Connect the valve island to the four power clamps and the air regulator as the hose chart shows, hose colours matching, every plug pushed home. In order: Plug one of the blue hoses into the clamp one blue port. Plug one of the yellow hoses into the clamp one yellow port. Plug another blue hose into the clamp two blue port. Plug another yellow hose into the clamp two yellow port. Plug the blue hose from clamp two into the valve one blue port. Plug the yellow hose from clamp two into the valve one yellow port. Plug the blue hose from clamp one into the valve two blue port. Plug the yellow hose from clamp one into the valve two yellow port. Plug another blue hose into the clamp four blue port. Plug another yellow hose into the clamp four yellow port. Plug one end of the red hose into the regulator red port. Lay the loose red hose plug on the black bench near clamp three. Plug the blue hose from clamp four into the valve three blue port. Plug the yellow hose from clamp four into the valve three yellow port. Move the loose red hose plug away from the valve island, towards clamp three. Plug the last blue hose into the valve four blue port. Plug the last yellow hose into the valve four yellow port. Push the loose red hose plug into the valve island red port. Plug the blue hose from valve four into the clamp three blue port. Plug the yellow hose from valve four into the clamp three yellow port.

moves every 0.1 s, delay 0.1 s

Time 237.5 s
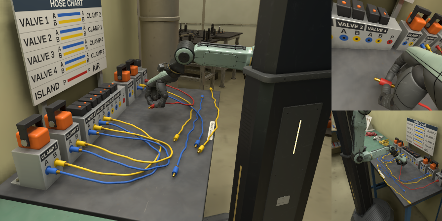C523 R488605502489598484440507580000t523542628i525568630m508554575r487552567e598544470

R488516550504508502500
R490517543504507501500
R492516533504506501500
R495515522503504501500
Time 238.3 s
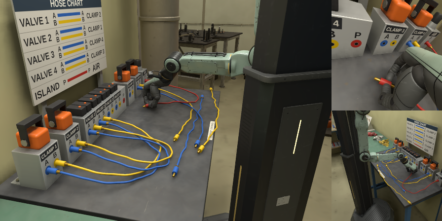C523 R482618528485598491451501587000t524543628i524569630m508554575r487552567e585546472

Rt501512494i503487492m500500498r500501498
Rt500509495i501489494m500500499r500500499
Rt501510495
Rt501506498i500494497m500500501
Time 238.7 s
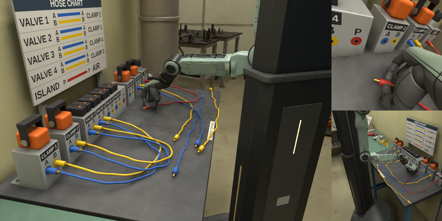C523 R481619528485599491452500588001t523542629i525569630m508554574r487552566e585546472

Rt500501500i501499500
Rt500501500i502500500
Rt500500499i501501500
Rt500500499
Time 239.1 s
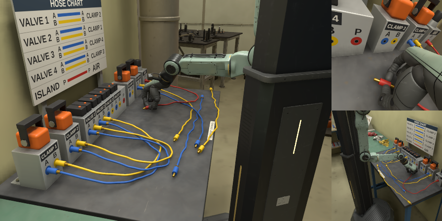C523 R481619528485599491452500588003t523541630i527570631m508554575r487552566e585546472

Rt500499499i501501499
Rt500496499i501505499r500500501
Rt499492500i499509499m500499506r500498506
Rt499493500i497508500m500498510r500497509
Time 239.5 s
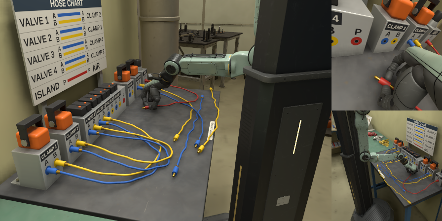C523 R481619528485599491452500588007t523538628i527573630m508554575r487552566e585546472

Rt499498500i497503500m500500509r500497509
Ri498500501m500500507r500499507
Rm500500505r500499505
Ri499499500m500499504
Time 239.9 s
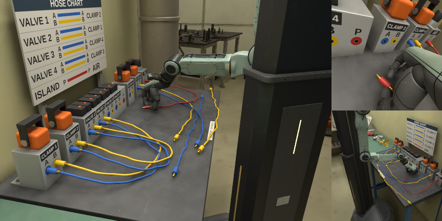C523 R481619528485599491452500588013t522534628i524579630m508553586r487549577e585546472

hold
Rr500500501
R500496500m500500501
R500487500
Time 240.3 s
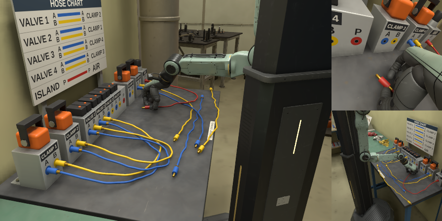C523 R481618528485598491452500588012t522535628i523578630m508552589r487548580e585546472

R501478499
R502471497500501500500
R505472491500505500500
R510478480500512500500
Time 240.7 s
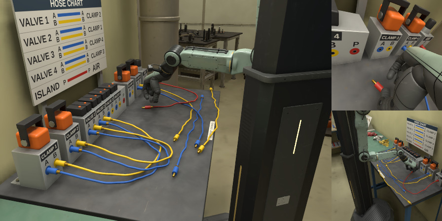C523 R483605525484598493457500590012t522535628i523578630m508552589r487548580e588546471

R517485469500513500500
R521488462500507500500
R523491461499499500500
R521495463499492499500
